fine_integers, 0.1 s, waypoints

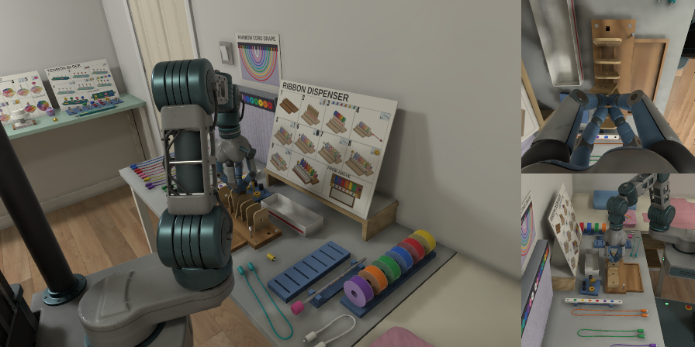R 414 293 118, 0 1 -100, -84 54 0, 7, tips 0 -13 157, 13 0 157, 0 12 157, -12 0 157. Base. Camera 157 -544 605, 33 82 -46, 91 -41 -9
41406,29291,11796,-15014,27531,71,664,0,-1314,15679,1286,0,15744,0,1250,15695,-1217,0,15735,0,0,0

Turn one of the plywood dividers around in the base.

41256,30109,14773,-14688,27718,82,0,0,-614,15318,-13,-200,15045,-100,150,15094,-16,-200,15117,14,0,4
